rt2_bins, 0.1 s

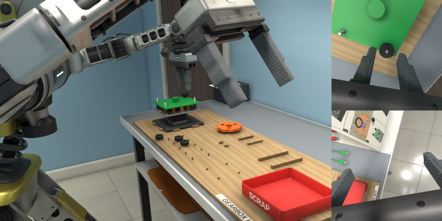R 470 -513 289, 37 -41 -83, -74 -67 0, 110. L 477 280 129, -1 -1 -100, -45 89 0, 34. Base. Camera 328 -906 378, 6 96 -27, 99 -8 -8

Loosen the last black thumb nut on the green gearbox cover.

0 128 128 128 128 128 128 0 128 128 122 128 128 128 178 128 128 128
